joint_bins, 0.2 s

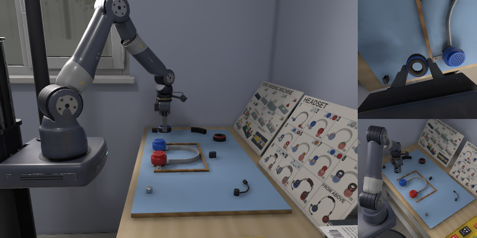R joints -39 38 93 0 48 39, 397 274 84, 0 0 -100, 0 -100 0, 53. Torso joints 494. Base. Camera 396 -834 409, 6 97 -25, 100 -6 1

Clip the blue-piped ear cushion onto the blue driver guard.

144 113 147 128 124 112 117 128 128 128 128
